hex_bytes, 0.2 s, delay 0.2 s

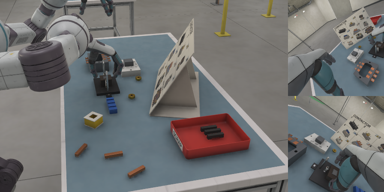R -170 608 1299, 0 100 1, 97 0 23, 65, tips 22 16 153, 29 101 155, 5 101 154. L -247 436 1653, 0 100 0, -99 0 15, 119, tips 21 14 152, 30 -130 154, 6 -130 154. Base. Camera 676, 0 49 87, 100 0 0

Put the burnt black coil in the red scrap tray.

7FF7FE831800800800735800800800800800800800800800800800800800800800000800800800800800800800800800800800800
